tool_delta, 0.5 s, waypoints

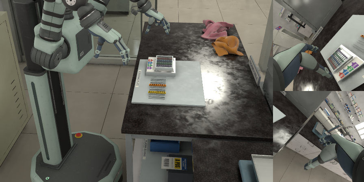R -79 450 900, 0 100 0, 95 0 -31, 81, tips 13 -10 103, 18 89 104, 3 90 105, -11 90 102. L 91 598 1458, 4 100 1, -100 4 9, 81, tips 13 10 103, 20 -89 104, 5 -89 106, -8 -34 55. Base. Camera 797, 0 54 84, 100 1 0

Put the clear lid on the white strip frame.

R500500500500500500500 L501501500t500500500i500500500m500500500r500500499 B500500500
